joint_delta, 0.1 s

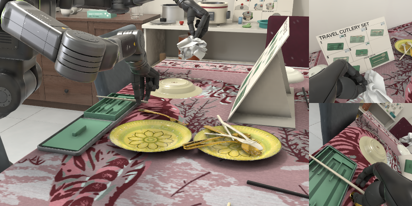R joints 75 40 -88 117 64 -54 10, 394 -39 783, -1 -7 -100, 36 93 -7, 20, tips 15 29 124, 23 64 125, 6 64 125, -10 40 66, -21 39 60. L joints 82 48 -65 91 86 -60 31, 579 154 954, -12 -41 -90, -95 30 0, 0, tips 15 -41 125, 24 -50 126, 3 -46 125, -10 -43 56, -22 -42 51. Torso joints 227. Base. Camera 479 -1302 1197, -3 95 -32, 100 3 -1

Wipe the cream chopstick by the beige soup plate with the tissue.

R483521507508492539487501t500500500i500500501m500500500l500500500 L500500500499500500499500t502481493i497509496m502507496r500500500l501500499 B500500500
